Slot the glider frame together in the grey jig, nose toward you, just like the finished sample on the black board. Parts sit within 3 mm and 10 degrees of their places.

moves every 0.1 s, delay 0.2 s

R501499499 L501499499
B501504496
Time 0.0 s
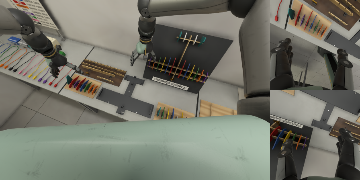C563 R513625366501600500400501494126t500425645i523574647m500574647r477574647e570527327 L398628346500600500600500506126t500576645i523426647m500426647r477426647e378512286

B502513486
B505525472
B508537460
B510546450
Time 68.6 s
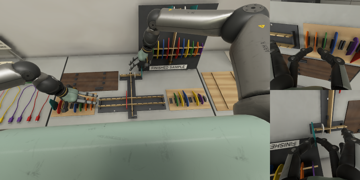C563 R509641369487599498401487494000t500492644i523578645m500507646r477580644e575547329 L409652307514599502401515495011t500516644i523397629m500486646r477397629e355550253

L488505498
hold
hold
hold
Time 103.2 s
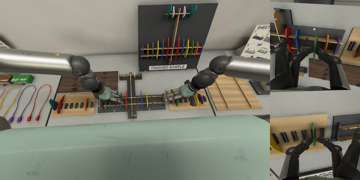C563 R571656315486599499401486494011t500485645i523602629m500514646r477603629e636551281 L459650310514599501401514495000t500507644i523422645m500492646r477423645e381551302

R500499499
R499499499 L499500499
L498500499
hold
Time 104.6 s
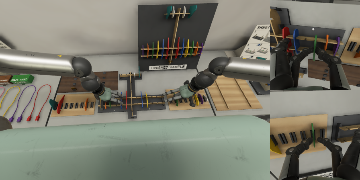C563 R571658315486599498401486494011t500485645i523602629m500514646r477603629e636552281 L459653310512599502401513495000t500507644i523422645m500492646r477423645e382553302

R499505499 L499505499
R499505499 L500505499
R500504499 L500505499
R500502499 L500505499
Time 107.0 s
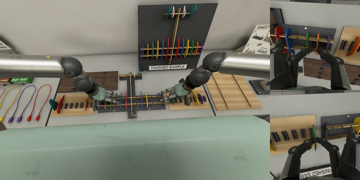C563 R556650315486599499401486494000t500492644i523590639m500507646r477591639e628549295 L446651309513599502401513495010t500514645i523407637m500486646r477406637e369551288

R455498496 L453506497t500501500i500495495e476499456
R459501496i500498501r500497501 L456507497500500499500i500497498r500498498e482499460
R468503497i500499500r500496502 L466508497r500498498e489499472
R479505498i500499500r500495503 L477508498e494502483
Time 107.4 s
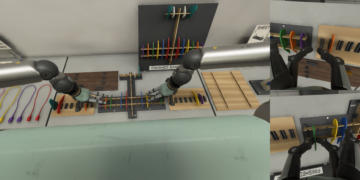C563 R536649313486599499401486494000t500492644i523587641m500507646r477588641e612550312 L425653308514599501401514495011t500515645i523399630m500486646r477399631e358550268

R491503499i500498501r500494503 L489505498
R498501499i500496502r500496502
hold
Ri500497502r500498501
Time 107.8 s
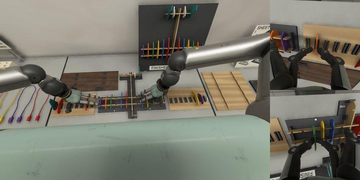C563 R528650313486599499401486494000t500492644i523584642m500507646r477582644e607551316 L416656308515599501401515495011t500515645i523397629m500486646r477399631e357550262

Ri500497501
hold
L501499500
R502500499i500498501r500499500 L502499500
hold
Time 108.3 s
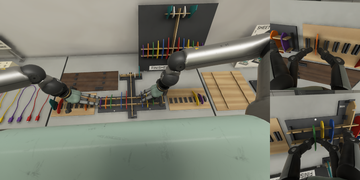C563 R528650313486599499401486494000t500492644i523579645m500507646r477579645e606552316 L416656308515599501401515495011t500515645i523397629m500486646r477399631e357550263

hold
hold
R500500499 L500500499
R501502499 L500503498
R501504499501500501500 L500505498
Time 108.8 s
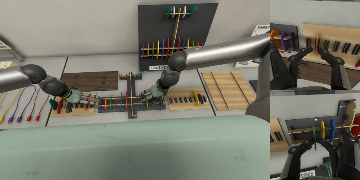C563 R528651313486599499401486494000t500492644i523577646m500507646r477578645e607552316 L417656308515599502401515495011t500515645i523397629m500486646r477399631e357550263

R501505499 L500505499
R501505499 L501504499
R500505500 L501504499
R500505499 L500505499
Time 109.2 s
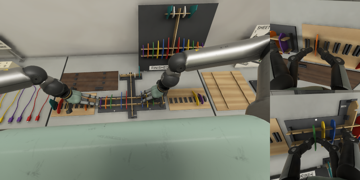C563 R529653313485599499401485494000t500492644i523577646m500507646r477578645e607553315 L416658308515599501401515495011t500515645i523398629m500486646r477399631e357551264

R500505499 L500505499
R500505499 L501505500
R501505499 L501504500
R501505500
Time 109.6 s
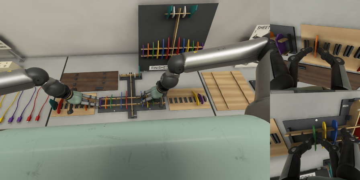C563 R528655313485599499401485494000t500492644i523577646m500507646r477578645e607555315 L416661307515599501401515495011t500515645i523398629m500486646r477399631e358552265

R501505500 L500501499
R501504499
R501502499 L501500499
hold
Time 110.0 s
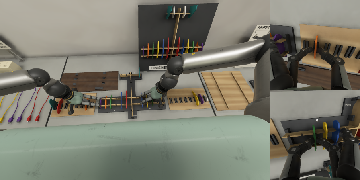C563 R529658313485599499401485494000t500492644i523577646m500507646r477578645e607557315 L416662308515599501401515495011t500515645i523398629m500486646r477399631e358553265

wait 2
Rt500510495m500483491 Lt500497500m500503500r500498498
R500499499t500499500m500499500 L500499500t500495500m500505500
Rm500501500
Lt500495500m500505500
